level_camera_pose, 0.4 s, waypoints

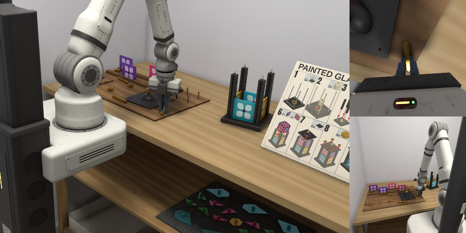R -6 606 1481, 0 100 0, 97 0 -26, 10. Base. Camera 626, 2 39 92, 100 -6 0
R498651620500600500597500474010 B500500500

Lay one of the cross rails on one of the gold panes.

R518623621500600501594500465000
